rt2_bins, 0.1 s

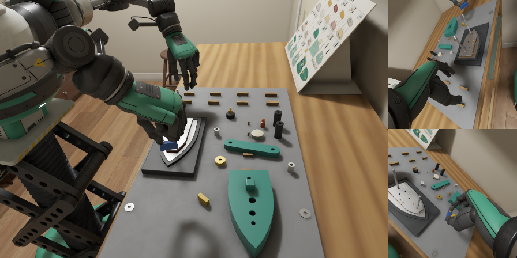R 474 -135 144, -3 10 -99, 96 30 0, 8, tips 15 31 123, 17 63 125, 6 45 63, -10 42 57, -22 41 52. L 424 201 93, 0 0 -100, -68 73 0, 62, tips 15 -8 125, 24 -85 126, 6 -85 126, -10 -41 66, -22 -39 60. Base. Camera 615 -492 442, -19 78 -60, 98 18 -9

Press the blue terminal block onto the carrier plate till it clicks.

0 125 145 132 128 128 122 254 128 128 128 128 128 128 128 128 128 128 128 128 128 129 127 128 128 128 128 128 128 90 128 128 128 128 128 128 128 128 128 128 128 128 128 128 128 128 128 128
